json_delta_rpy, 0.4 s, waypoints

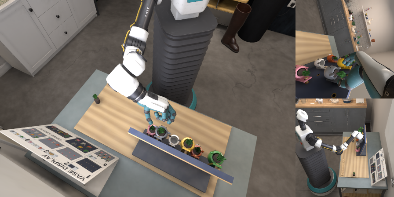R 604 -325 311, 48 2 -88, 15 98 10, 52, tips 15 14 124, 24 80 126, 6 81 126, -10 39 65, -22 39 60. Base. Camera 843 -423 914, -49 11 -86, 23 97 -1

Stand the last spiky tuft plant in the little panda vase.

{"arm": {"position": {"x": -57.8, "y": -39.3, "z": -35.3}, "rotation": {"roll": -9.1, "pitch": -1.3, "yaw": -23.1}, "thumb": {"thumb_x": 0.2, "thumb_y": -0.1, "thumb_z": 0.0}, "index": {"index_x": -0.1, "index_y": -0.2, "index_z": 0.0}, "middle": {"middle_x": 0.0, "middle_y": 0.1, "middle_z": 0.0}, "ring": {"ring_x": 0.0, "ring_y": 0.7, "ring_z": 0.0}, "little": {"little_x": 0.2, "little_y": 0.0, "little_z": 0.1}}, "base": {"forward": -0.2, "left": 0.0, "turn_left": 0.0}}
